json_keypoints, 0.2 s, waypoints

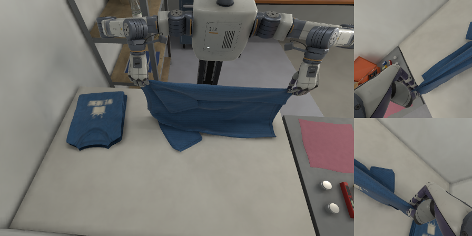R 405 -338 1066, -21 0 -98, 98 0 -21, 0, tips 15 32 124, 21 47 125, 5 46 125, -12 47 122, -28 49 109. L 406 294 1050, -21 0 -98, -98 0 21, 1, tips 16 -31 124, 21 -47 125, 3 -46 125, -12 -47 122, -28 -49 109. Base. Camera 950 -146 1641, -54 -6 -84, -8 100 -2
{"right": {"points": [430.1, -337.7, 1183.0, 395.5, -338.1, 1067.7, 415.1, -338.1, 1063.5], "thumb": [15.3, 32.0, 123.7], "index": [21.2, 47.0, 124.6], "middle": [4.7, 46.4, 125.3], "ring": [-12.5, 47.0, 121.9], "little": [-27.8, 48.9, 109.1]}, "left": {"points": [430.6, 294.1, 1167.5, 395.6, 294.3, 1052.3, 416.1, 294.3, 1048.0], "thumb": [15.6, -30.7, 123.6], "index": [21.2, -47.1, 124.6], "middle": [3.4, -46.3, 124.9], "ring": [-12.3, -46.9, 121.6], "little": [-27.7, -49.0, 109.4]}, "base": [0.0, 0.0, 0.000]}

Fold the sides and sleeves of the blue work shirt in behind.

{"right": {"points": [438.8, -337.5, 1177.6, 404.1, -338.0, 1062.3, 423.7, -337.9, 1058.1], "thumb": [20.2, 70.5, 105.0], "index": [17.9, 25.6, 113.3], "middle": [5.1, 35.5, 118.9], "little": [-27.6, 49.3, 109.1]}, "left": {"points": [438.9, 294.3, 1162.6, 404.1, 294.5, 1047.3, 423.7, 294.4, 1043.2], "thumb": [20.2, -68.8, 105.4], "index": [17.8, -25.6, 112.9], "middle": [5.5, -35.6, 118.7], "ring": [-12.3, -46.8, 121.6], "little": [-27.1, -49.4, 109.3]}, "base": [0.0, -0.1, 0.000]}
